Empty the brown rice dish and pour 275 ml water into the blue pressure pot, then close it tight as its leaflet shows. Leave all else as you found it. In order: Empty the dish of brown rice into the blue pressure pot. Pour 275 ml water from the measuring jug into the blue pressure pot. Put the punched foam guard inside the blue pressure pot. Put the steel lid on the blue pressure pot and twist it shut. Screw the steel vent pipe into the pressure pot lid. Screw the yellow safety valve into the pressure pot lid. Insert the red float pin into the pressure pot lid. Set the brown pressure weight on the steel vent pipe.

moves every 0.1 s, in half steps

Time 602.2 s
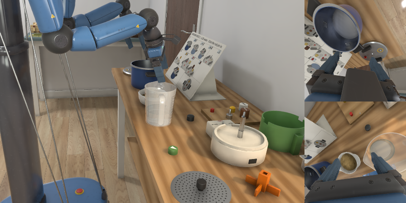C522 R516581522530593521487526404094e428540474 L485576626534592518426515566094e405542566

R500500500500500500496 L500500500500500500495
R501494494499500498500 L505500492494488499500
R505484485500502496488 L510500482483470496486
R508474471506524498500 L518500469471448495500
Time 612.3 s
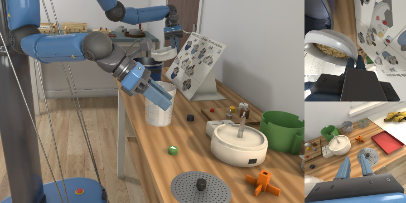C522 R515570421581559493491500400032e403542472 L534574606516578439598481502011e457528600

hold
hold
hold
hold
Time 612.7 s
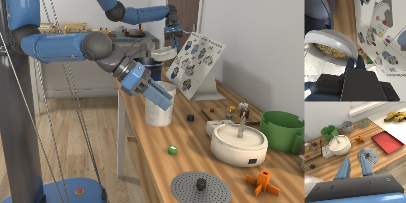C522 R515570421581559493491500400032e403542472 L534574606516578439598481502011e457528600

hold
hold
hold
hold
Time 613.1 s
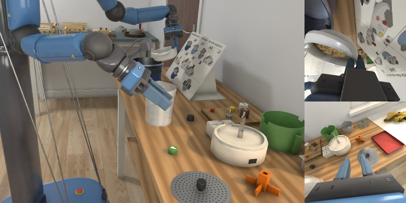C522 R515570421581559493491500400032e403542472 L534574606516578439598481502011e457528600

hold
hold
hold
hold
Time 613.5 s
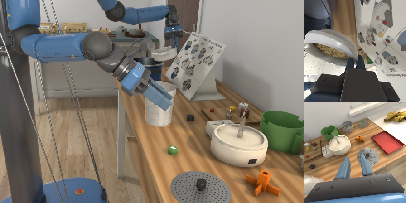C522 R515570421581559493491500400032e403542472 L534574606516578439598481502011e457528600

hold
hold
hold
hold
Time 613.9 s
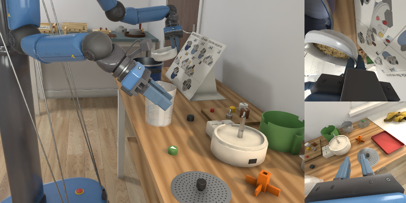C522 R515570421581559493491500400032e403542472 L534574606516578439598481502011e457528600

hold
hold
hold
hold
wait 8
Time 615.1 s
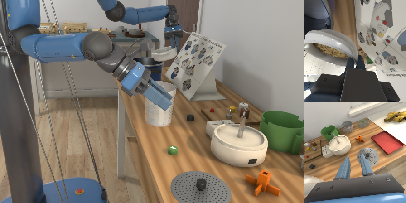C522 R515570421581559493491500400032e403542472 L534574606516578439598481502011e457528600

hold
hold
hold
hold
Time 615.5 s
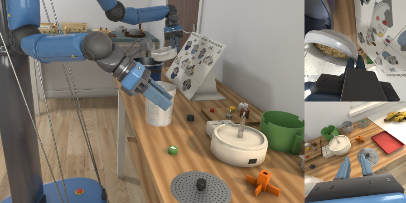C522 R515570421581559493491500400032e403542472 L534574606516578439598481502011e457528600

hold
hold
hold
hold
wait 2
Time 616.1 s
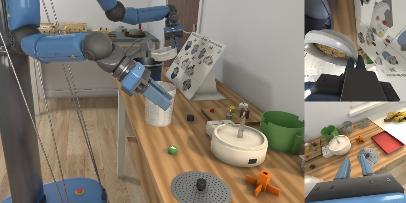C522 R515570421581559493491500400032e403542472 L534574606516578439598481502011e457528600

hold
hold
hold
hold
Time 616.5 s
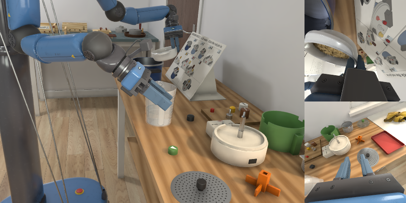C522 R515570421581559493491500400032e403542472 L534574606516578439598481502011e457528600

hold
hold
hold
hold
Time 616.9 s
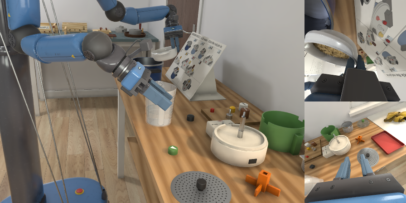C522 R515570421581559493491500400032e403542472 L534574606516578439598481502011e457528600

hold
hold
hold
hold
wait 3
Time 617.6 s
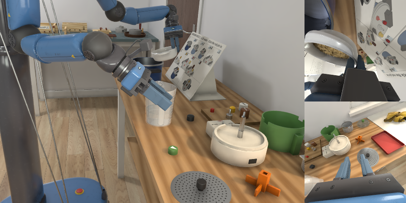C522 R515570421581559493491500400032e403542472 L534574606516578439598481502011e457528600

hold
hold
hold
hold
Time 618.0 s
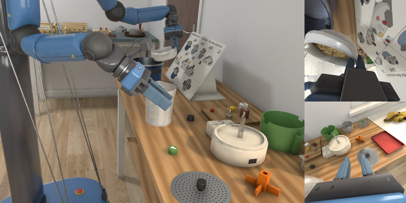C522 R515570421581559493491500400032e403542472 L534574606516578439598481502011e457528600

hold
hold
hold
hold
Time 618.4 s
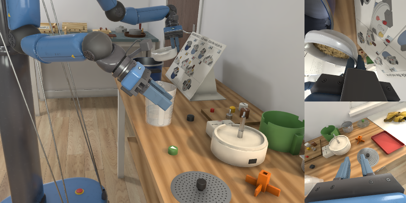C522 R515570421581559493491500400032e403542472 L534574606516578439598481502011e457528600

hold
hold
hold
hold
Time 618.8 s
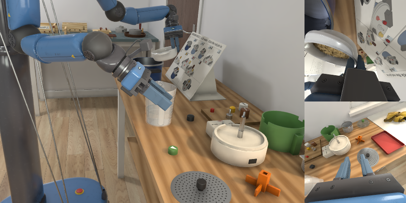C522 R515570421581559493491500400032e403542472 L534574606516578439598481502011e457528600

hold
hold
hold
hold
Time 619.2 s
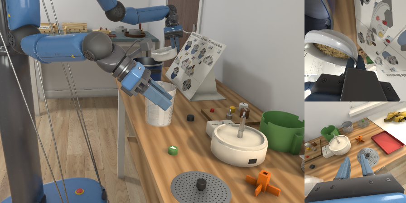C522 R515570421581559493491500400032e403542472 L534574606516578439598481502011e457528600

hold
hold
hold
hold
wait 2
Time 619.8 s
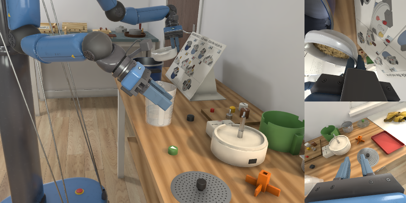C522 R515570421581559493491500400032e403542472 L534574606516578439598481502011e457528600

hold
hold
hold
hold
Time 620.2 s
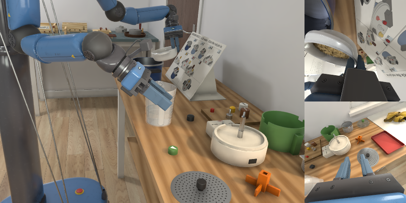C522 R515570421581559493491500400032e403542472 L534574606516578439598481502011e457528600

hold
hold
hold
hold
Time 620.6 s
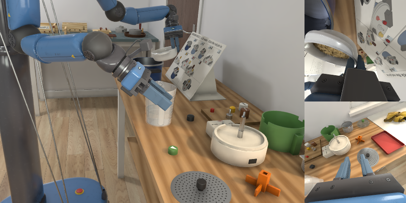C522 R515570421581559493491500400032e403542472 L534574606516578439598481502011e457528600

L494484520500498500500
L489472542501494494500
L487476558501490490500
L485488562500488486500
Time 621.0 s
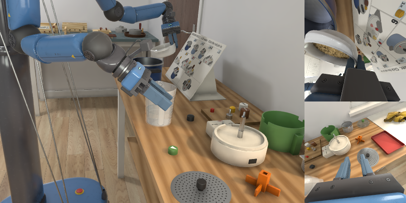C522 R515570421581559493491500400032e403542472 L533570616524577440596475507011e455528603

L483494563502488485500
L483492558502488485500
L485484536502492480500
L482480509505498473500
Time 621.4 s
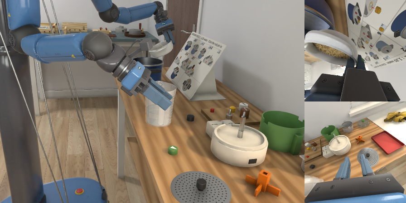C522 R515570421581559493491500400032e403542472 L529568626540572444591460513011e449530605

L478478495505500471500
L477478493504500469500
L475478494504500469500
L473478495503502472500
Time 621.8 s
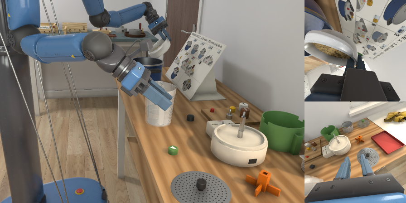C522 R515570421581559493491500400032e403542472 L524564625557562447578438511011e438536599

L475476497503500472500
L473476495504500469500
L475480494503500472500
L478482495504500476500
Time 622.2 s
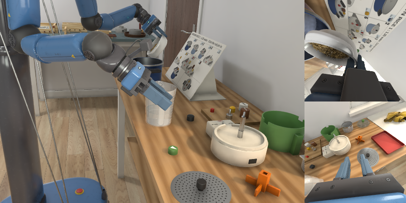C522 R515570421581559493491500400032e403542472 L519560625570550448562422509011e430539593

L479482497504502476500
L479484497504502476500
L478486495504500476500
L476486496503500475500
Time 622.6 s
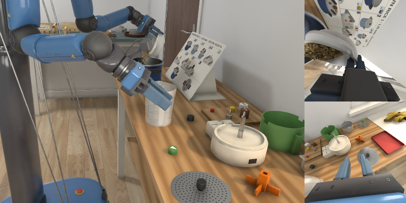C522 R515570421581559493491500400032e403542472 L515557624578537449546412506011e425541588

L476486496503500475500
L475490494504500476500
L475492494504500476500
L476492496503500475500
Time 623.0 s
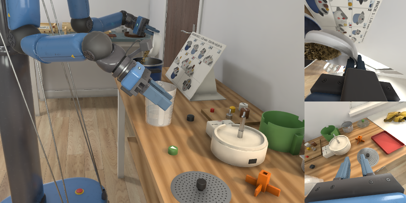C522 R515570421581559493491500400032e403542472 L509555623584523450529404504011e421542584

L476494496503500475500
L476494496504500476500
L475496494504502476500
L475498494505502473500
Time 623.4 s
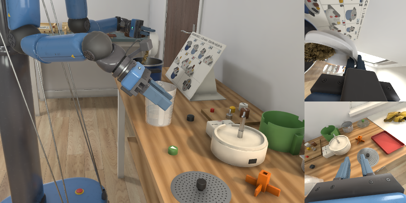C522 R515570421581559493491500400032e403542472 L504554622586508450510400501011e418542580

L473500495505500473500
L473500495503500475500
L475500494503500475500
L476502496503500475500
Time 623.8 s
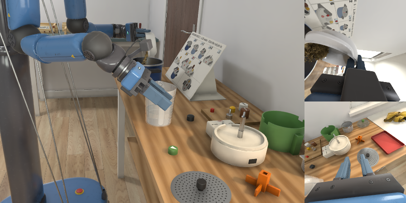C522 R515570421581559493491500400032e403542472 L498555621587492451490401498011e417542579

L476504496505500473500
L479506497504500476500
L486504497503502486500
L496500498501502494500
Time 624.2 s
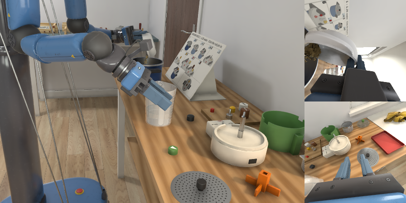C522 R515570421581559493491500400032e403542472 L495556621584481450476403496011e417542580

hold
hold
hold
hold
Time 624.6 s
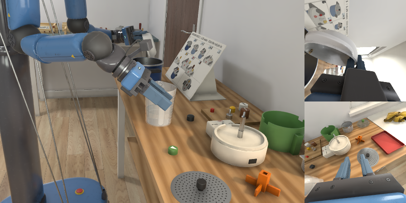C522 R515570421581559493491500400032e403542472 L495556621584481450476403496011e417542580

hold
L499500498
hold
hold
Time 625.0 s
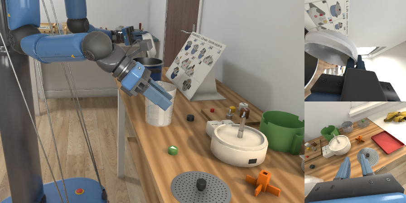C522 R515570421581559493491500400032e403542472 L495556621584481450476403496011e417542580

hold
hold
hold
hold
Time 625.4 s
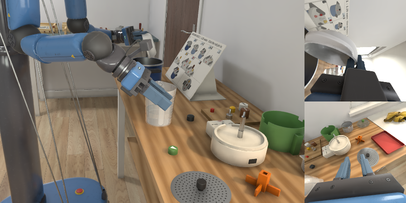C522 R515570421581559493491500400032e403542472 L495556621584481450476403496011e417542580

L508498497499500506500
L517496494498500515500
L529496489496500524500
L536498486496498531500
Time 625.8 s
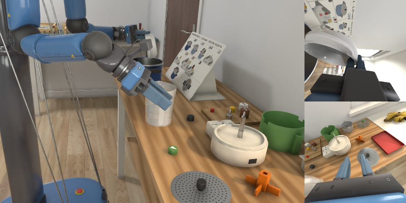C522 R515570421581559493491500400032e403542472 L500556619586493450491400498011e417542578

L538498485495498534500
L538496485494500535500
L538496485494500535500
L536496486494500535500
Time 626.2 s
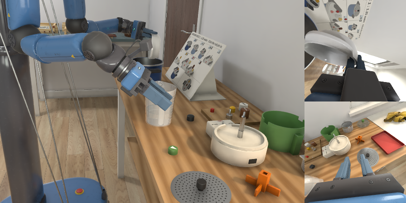C522 R515570421581559493491500400032e403542472 L509556616585515450519402502011e417542577

L535498485494500535500
L532500480495500534500
L529502475495498534500
L526504470494498535500
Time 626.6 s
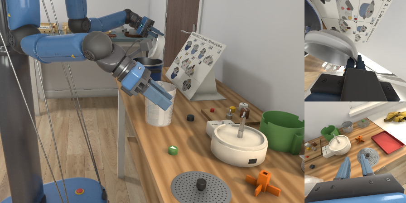C522 R515570421581559493491500400032e403542472 L516557611579536450545411506011e419542579

L522508464494500535500
L518510458494500535500
L514514451492498536500
L510516444492498536500
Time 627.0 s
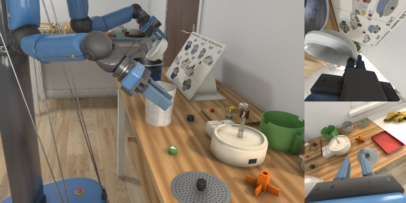C522 R515570421581559493491500400032e403542472 L520560601566554448568427511011e421542579

L506520439494498535500
L503522437494498535500
L500522433492498536500
L502520432492498536500
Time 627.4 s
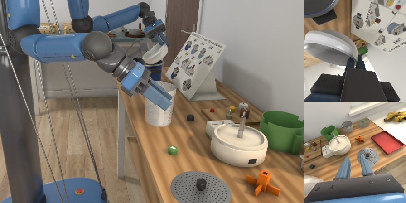C522 R515570421581559493491500400032e403542472 L520565586551567446584449515011e423542578

L502522432492498536500
L500522433492498536500
L500520433492500536500
L500520433492500536500
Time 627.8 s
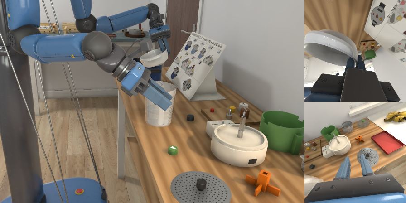C522 R515570421581559493491500400032e403542472 L521571571531575442595474518011e427541578

L500524433492498536500
L500530436495498536500
L499544439495498536500
L501560445492498536500
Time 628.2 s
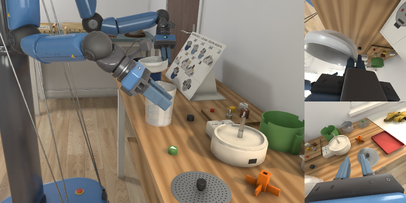C522 R515570421581559493491500400032e403542472 L521580557511579440598502521011e435540578

L501578457491498531500
L501590471494498525500
L499596479497500521500
L499592487496500517500
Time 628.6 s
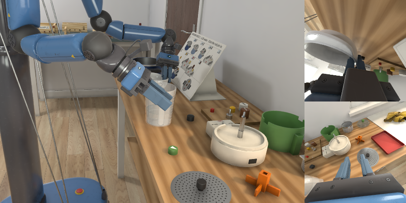C522 R515570421581559493491500400032e403542472 L521600550497577436596521521011e444537577

L498580494
L500566500500500504500
L499548503
L498532501501500502517
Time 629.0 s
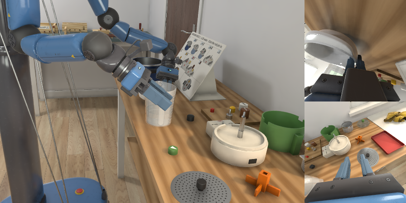C522 R515570421581559493491500400032e403542472 L521614550495577436595524521011e452534578

L498516501
hold
hold
hold
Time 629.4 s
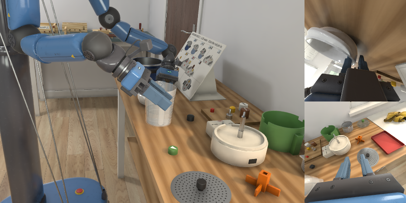C522 R515570421581559493491500400032e403542472 L521615550495577436595524521028e454534578

hold
hold
hold
hold
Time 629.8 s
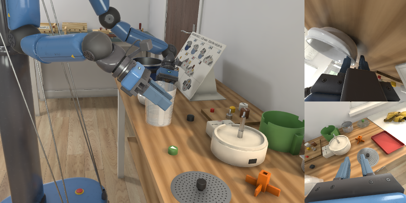C522 R515570421581559493491500400032e403542472 L521616550495577436595524521028e454533578

hold
L499482498
L499462498
L498442501
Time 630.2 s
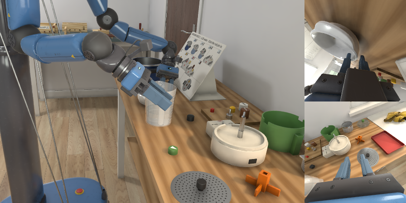C522 R515570421581559493491500400032e403542472 L521610550495577436595524521028e451535578

L500426504500498500500
L509418514499490498500
L515420524501482497504
L522432535504476495500
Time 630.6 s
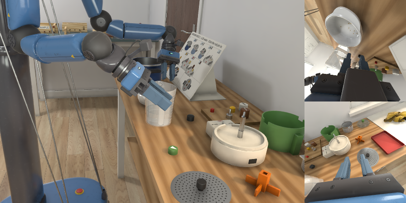C522 R515570421581559493491500400032e403542472 L523593554502578437593522530028e444537578

L526444545506470494506
L527456547504468495500
L528464548504468495500
L528468548506468494500
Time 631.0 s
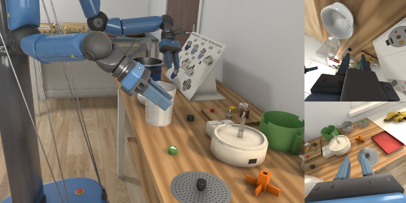C522 R515570421581559493491500400032e403542472 L530583564520580443583516553034e440539579

L529470550506466494504
L529468550506466494500
L527468549506468494500
L527468549506468494500
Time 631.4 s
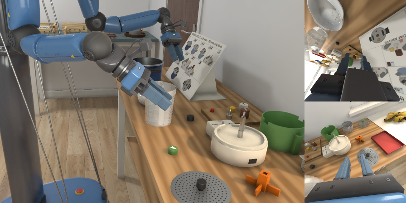C522 R515570421581559493491500400032e403542472 L536576575537581454568510573038e438539580

L525468551506468494504
L526468552505468492500
L526468552507468493500
L525466551507468493500
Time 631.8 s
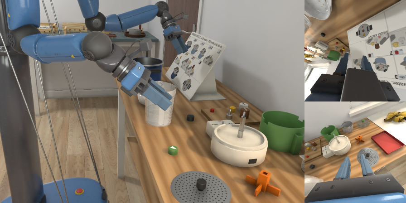C522 R515570421581559493491500400032e403542472 L542569587551580469548504587042e438539581

L525468548506468494503
L520474539504474495500
L514480529502482496500
L507490515
